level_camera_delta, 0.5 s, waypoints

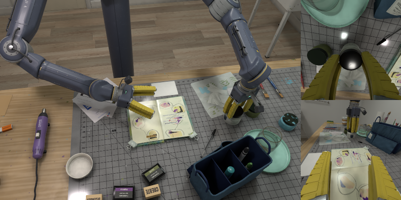R 20 807 621, 96 26 -7, -8 0 -100, 100. L 368 829 595, 0 100 0, -90 0 -43, 58. Camera 891, 0 79 62, 100 -1 0

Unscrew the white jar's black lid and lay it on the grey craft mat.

R500500500500500500499 L490460507500501500485
